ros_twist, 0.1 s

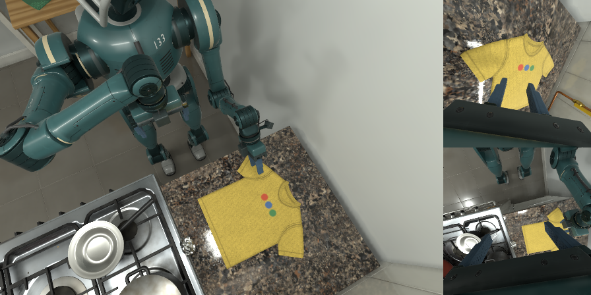R 351 -20 517, 0 0 -100, 0 100 0, 110. L 511 215 260, 58 0 -81, 81 1 58, 42. Base. Camera 674 -19 1124, -31 16 -94, 43 90 2

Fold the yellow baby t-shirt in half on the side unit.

right_twist: {linear: {x: 0.000, y: 0.000, z: 0.000}, angular: {x: 0.00, y: 0.00, z: 0.00}}
right_gripper: {position: 0.110}
left_twist: {linear: {x: 0.000, y: 0.000, z: 0.000}, angular: {x: 0.00, y: 0.00, z: 0.00}}
left_gripper: {position: 0.042}
cmd_vel: {linear: {x: 0.028, y: 0.014}, angular: {z: 0.00}}
